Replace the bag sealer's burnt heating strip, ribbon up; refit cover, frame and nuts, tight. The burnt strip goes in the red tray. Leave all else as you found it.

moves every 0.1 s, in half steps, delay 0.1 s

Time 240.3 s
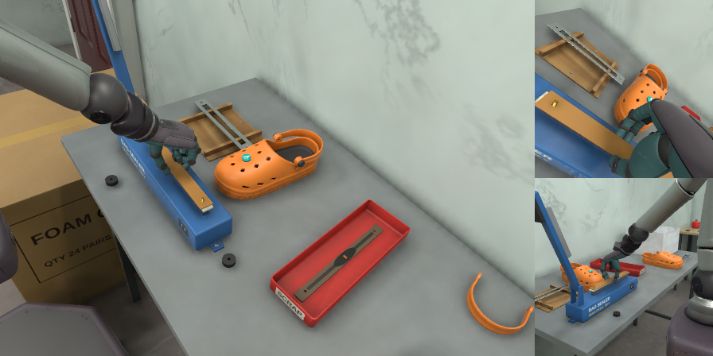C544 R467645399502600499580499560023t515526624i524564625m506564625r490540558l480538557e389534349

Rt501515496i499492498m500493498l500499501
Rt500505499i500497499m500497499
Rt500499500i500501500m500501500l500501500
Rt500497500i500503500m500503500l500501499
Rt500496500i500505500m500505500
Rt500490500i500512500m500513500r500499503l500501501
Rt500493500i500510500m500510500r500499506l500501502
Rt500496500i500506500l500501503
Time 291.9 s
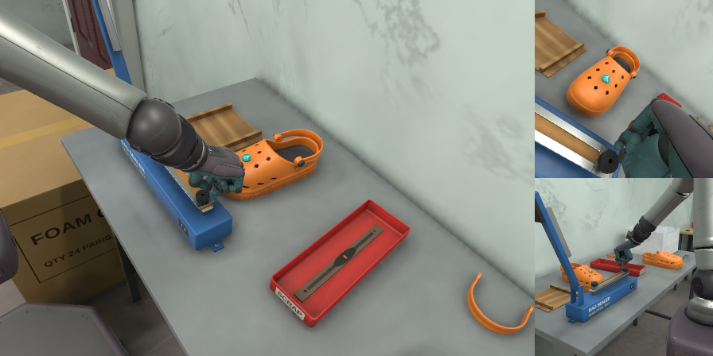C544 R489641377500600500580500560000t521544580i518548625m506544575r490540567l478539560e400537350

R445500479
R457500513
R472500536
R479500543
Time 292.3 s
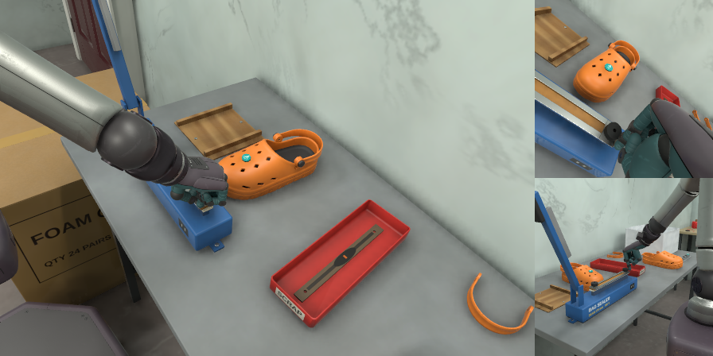C544 R482641371500600500580500560000t521544580i518547624m506544575r490540567l478539560e393535349

R486500548
R498500546i499506502
R516500537
R529500523i498506502
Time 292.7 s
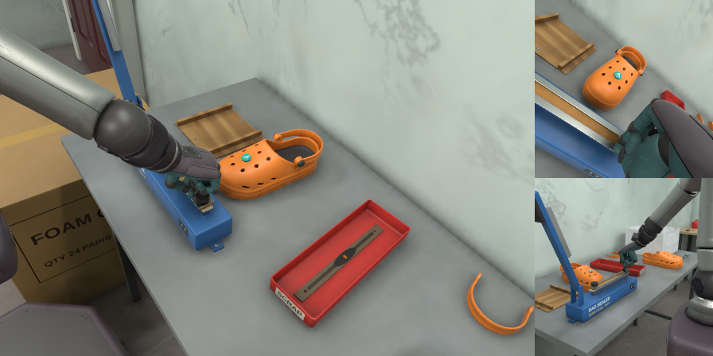C544 R479641378500600500580500560000t521544580i518544623m506544575r490540567l478539560e392535350

R530500503i499503501
R527498482i500501500
R523498469i500499500
R519498461i500501501
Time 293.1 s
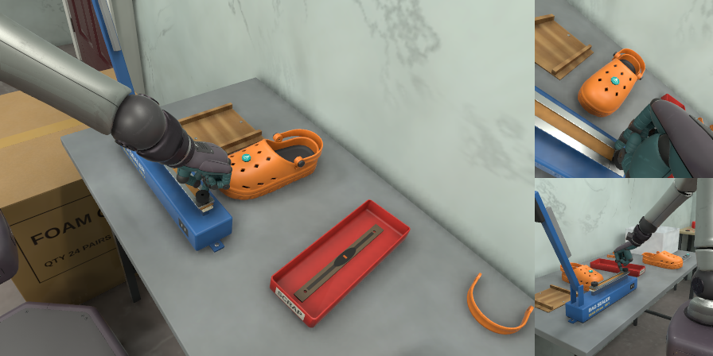C544 R484641380500600500580500560000t521544580i517549625m506544575r490540567l478539560e396536350

R511500455i500501500
R499500455i500496499
R484500465i501494498
R473500477i501494498
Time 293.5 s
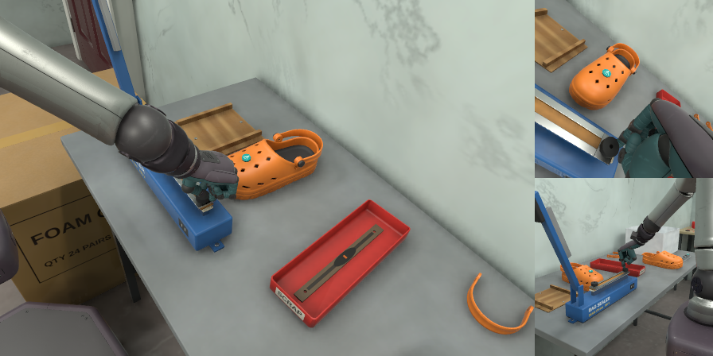C544 R487641375500600500580500560000t521544580i517553626m506544575r490540567l478539560e397536349

R468498499i501495498
R469498513i500498499
R471500528i500498500
R475500538
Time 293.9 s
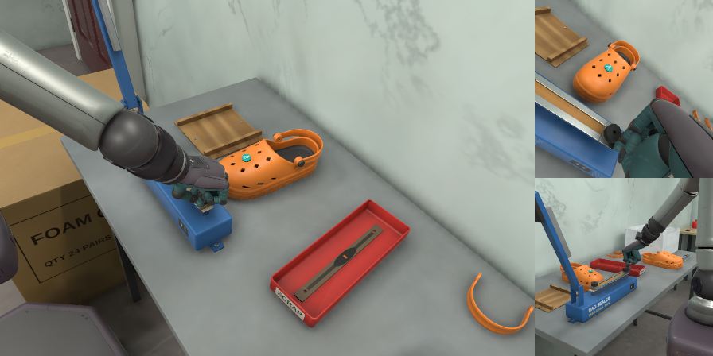C544 R483641371500600500580500560000t521544580i518545623m506544575r490540567l478539560e394535349

R486500546
R498500546i499505502
R514500535i499506502
R527500523i499506502
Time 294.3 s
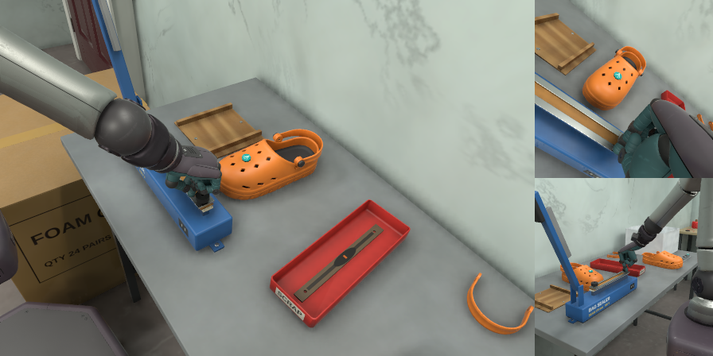C544 R480641378500600500580500560000t521544580i518542622m506544575r490540567l478539560e392535350

R530500501i500501501
R527500482i500499500
R522498467i500499500
R519498461i500501500
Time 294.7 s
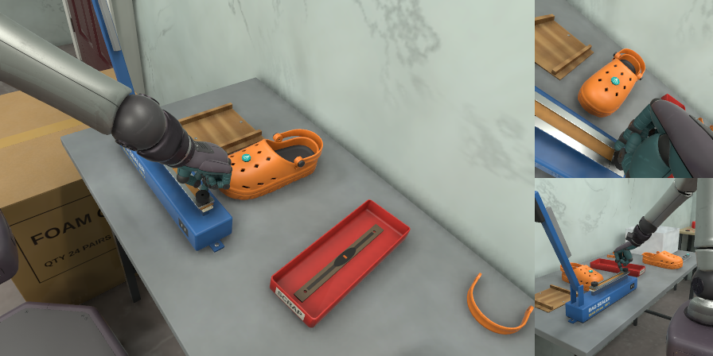C544 R484642380500600500580500560000t521544580i517547624m506544575r490540567l478539560e396536350

R512500453i500498499
R500500453
R484500463i501495498
R471500477i501496499
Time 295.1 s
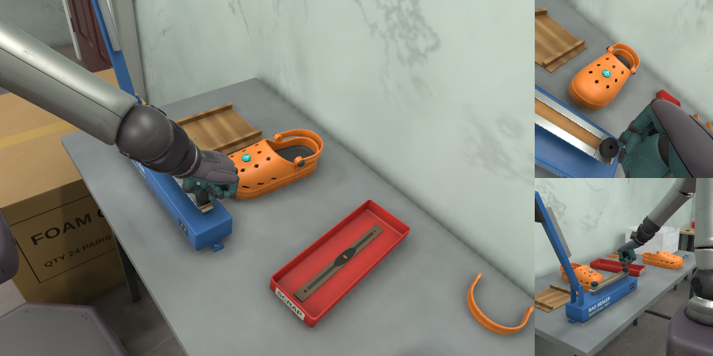C544 R487641374500600500580500560000t521544580i517550625m506544575r490540567l478539560e397536349

R466500496i500498499
R469500515
R473500528i500501500
R476500537i499503501
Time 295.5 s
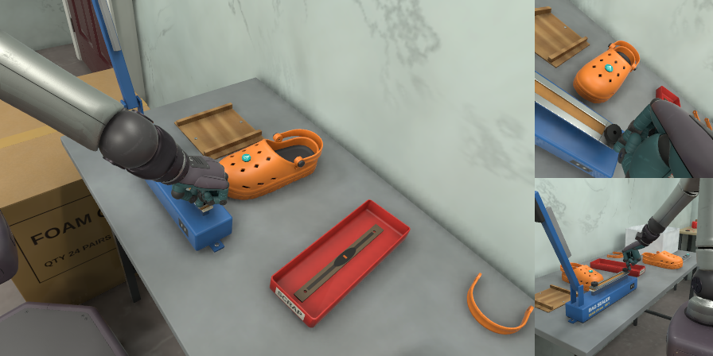C544 R483641371500600500580500560000t521544580i518544623m506544575r490540567l478539560e394535348

R485500544i499506503
R497500544i498508503
R516500537i498508503
R529498523
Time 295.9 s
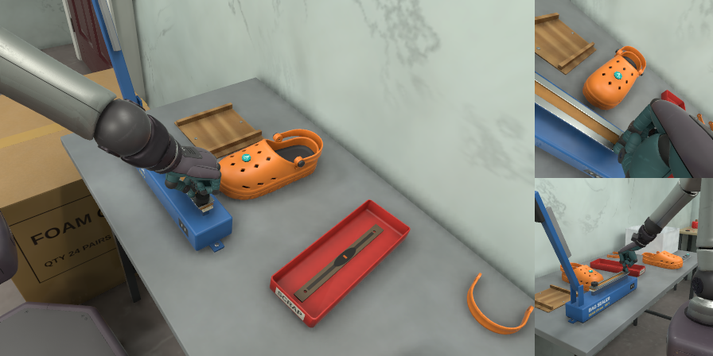C544 R479642378500600500580500560000t521544580i518543623m506544575r490540567l478539560e392535350

R532500505i500502501
R530500493i500499500
R530500493
R533498497
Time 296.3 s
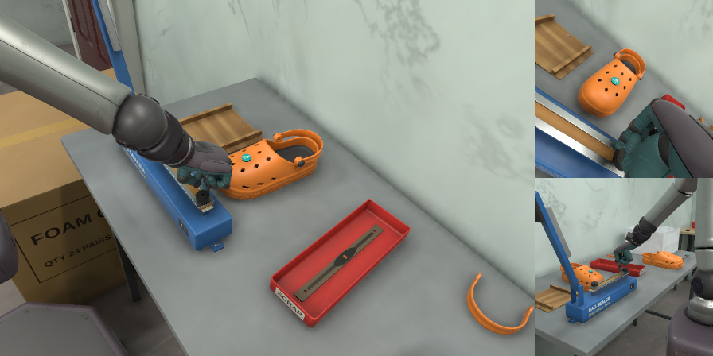C544 R484642381500600500580500560000t521544580i517549625m506544575r490540567l478539560e396536350

R524498502
R514498502
hold
hold
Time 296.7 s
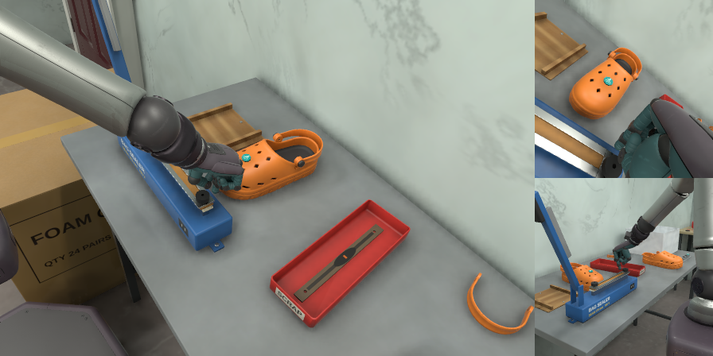C544 R489642381500600500580500560000t521544580i517548625m506544575r490540567l478539560e400537350

hold
R487500492
R478500486
R480498474
R491498466
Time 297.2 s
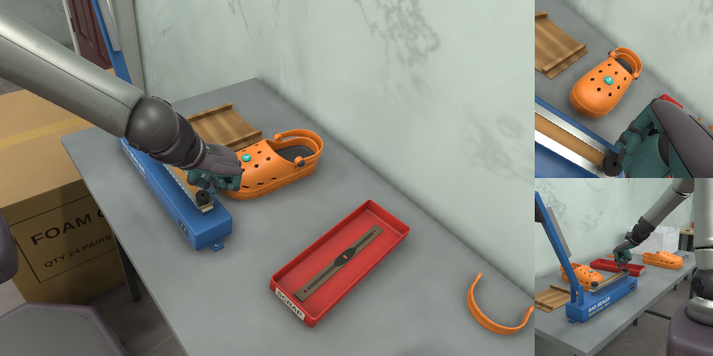C544 R488642380500600500580500560000t521544580i517548625m506544575r490540567l478539560e399536350

R499498455
R496500449i501496499
R475500455
R454500470i501495498
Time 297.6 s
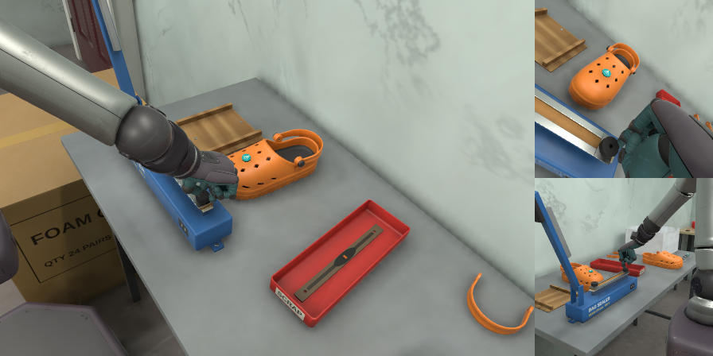C544 R487641373500600500580500560000t521544580i517551626m506544575r490540567l478539560e397536349

R458498497i500498499
R474500520
R488500537i500502501
R491500543
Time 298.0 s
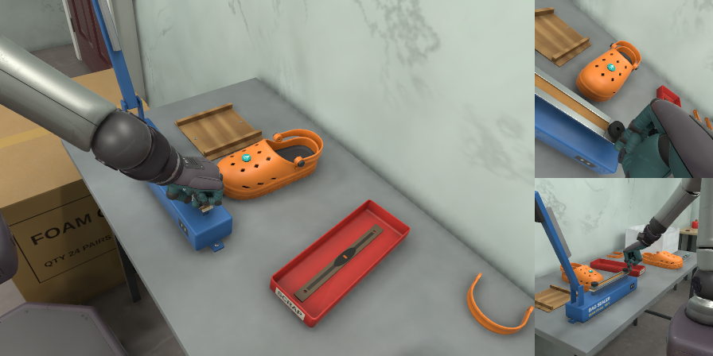C544 R481641371500600500580500560000t521544580i517547624m506544575r490540567l478539560e392535348

R492500549
R502500551
R527498543i499506502
R548498528i499504501
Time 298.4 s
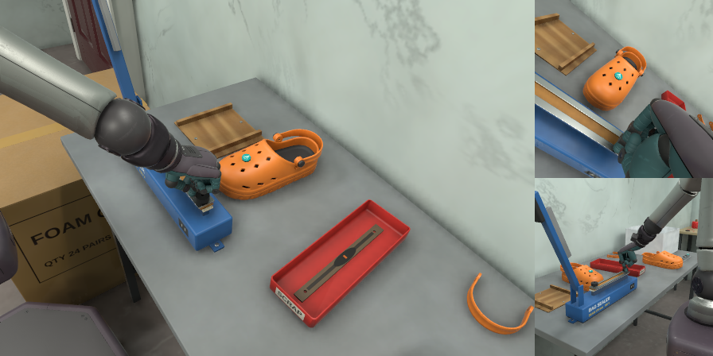C544 R479642379500600500580500560000t521544580i518546624m506544575r490540567l478539560e392535349

R554500507i499501500
R544500489
R527500484i500498500
hold
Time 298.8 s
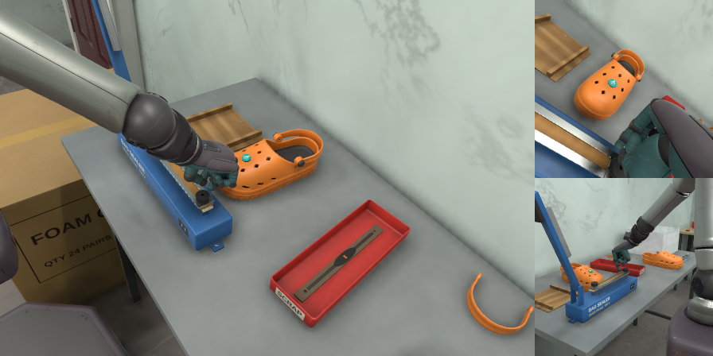C544 R487642382500600500580501560000t521544580i517549625m506544575r490540567l478539560e399536350

R501498496i500499500
hold
hold
R495482503
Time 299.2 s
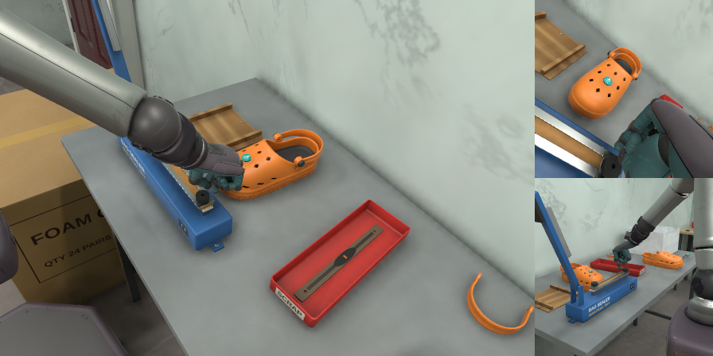C544 R489642380500600500580500560000t521544580i517547624m506544575r490540567l478539560e400537350

R490470513
R471464538
R451470563
R433482584
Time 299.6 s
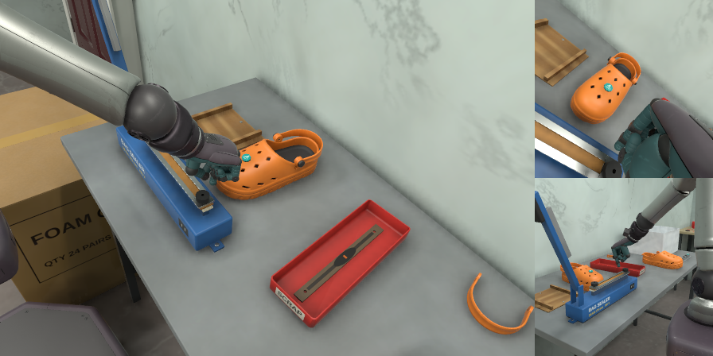C544 R487637384500600500580500560000t521544580i517547624m506544575r490540567l478539560e396536351

R425490595
R421498598
R421498600
R421500600
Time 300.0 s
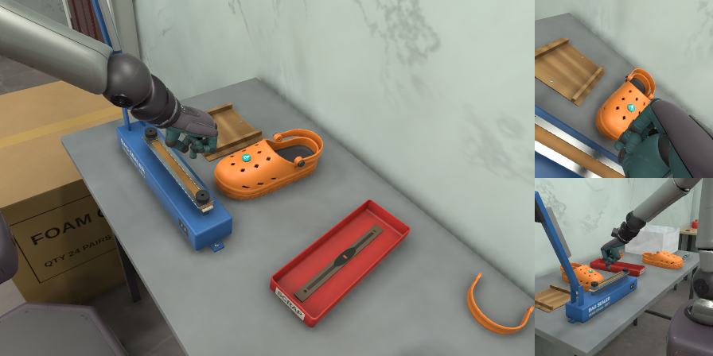C544 R474636400500600500580500560000t521544580i517547624m506544575r490540567l478539560e388534353

R423500599
R425504597
R430508590
R446522568
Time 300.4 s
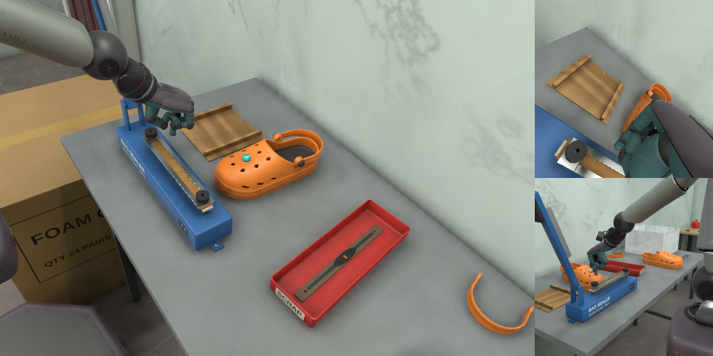C544 R462636417500600500580500560000t521544580i517547624m506544575r490540567l478539560e383534355

R465530541
R485526518
hold
hold
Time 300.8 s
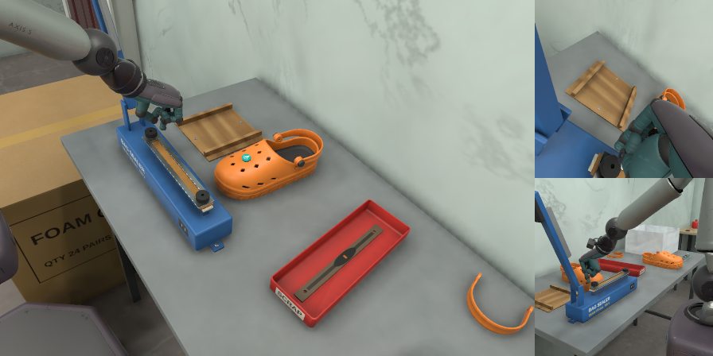C544 R456641424500600500580500560000t521544580i517547624m506544575r490540567l478539560e384534358

hold
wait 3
R501500496
hold
hold
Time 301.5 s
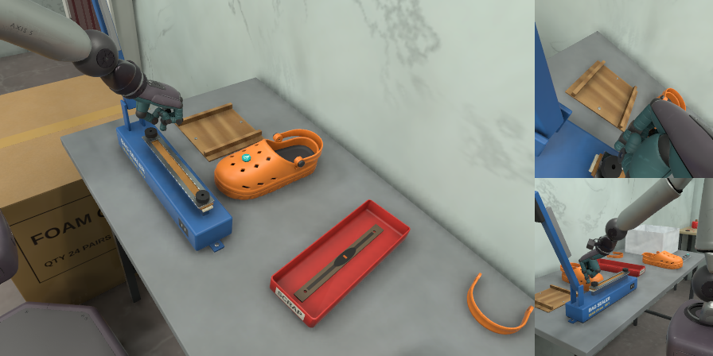C544 R456641424500600500580500560000t521544580i517547624m506544575r490540567l478539560e385534359

hold
R470498507
R447498514
R440498504
R459498489
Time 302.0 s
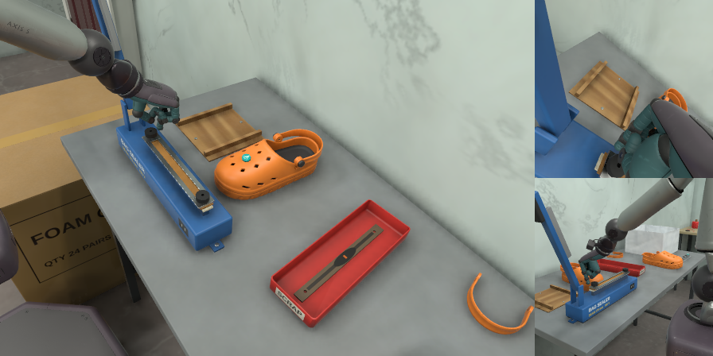C544 R454641425500600500580500560000t521544580i517547624m506544575r490540567l478539560e383534358

R492498487
R515500494
R528500492
R529500483
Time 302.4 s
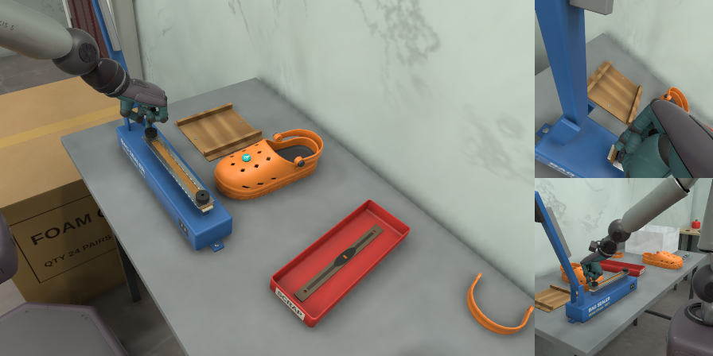C544 R448641424500600500580500560000t521544580i517547624m506544575r490540567l478539560e380534356

R526498468i500501500
R521500459
R510500453i500498500
R500500453i501495499
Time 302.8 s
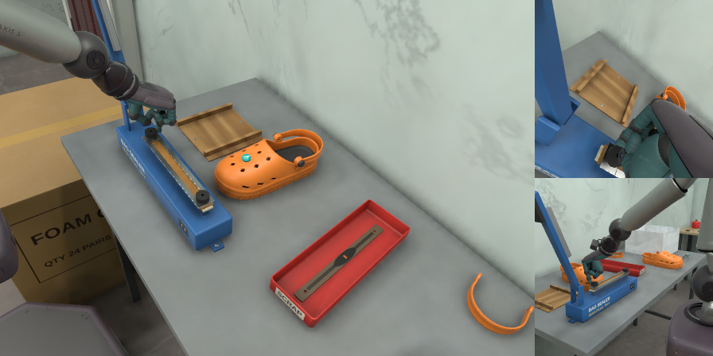C544 R453641421500600500580500560000t521544580i517552626m506544575r490540567l478539560e382534356

R486500463i501493498
R475500478
R470500497i500496499
R469500513
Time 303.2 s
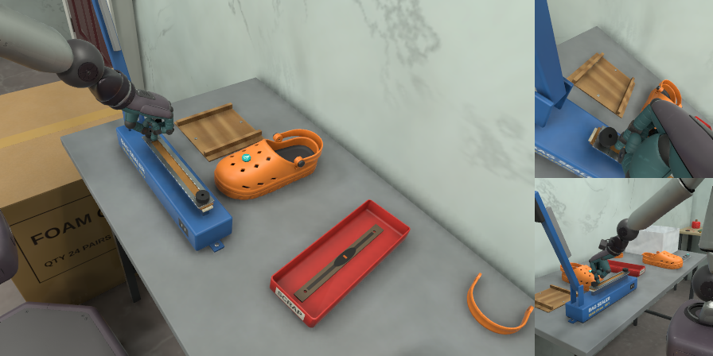C544 R452641415500600500580500560000t521544580i517548625m506544575r490540567l478539560e379533353

R473500526
R476500537
R487498544i500502501
R499500544
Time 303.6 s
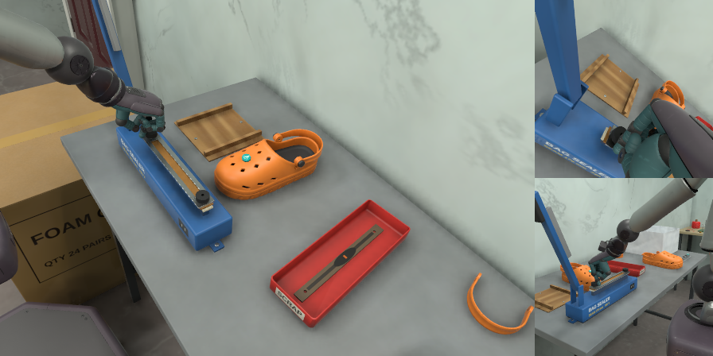C544 R447641418500600500580500560000t521544580i518541622m506544575r490540567l478539560e378533352

R516500537i499505502
R529500523i499505502
R530498501
R529498483
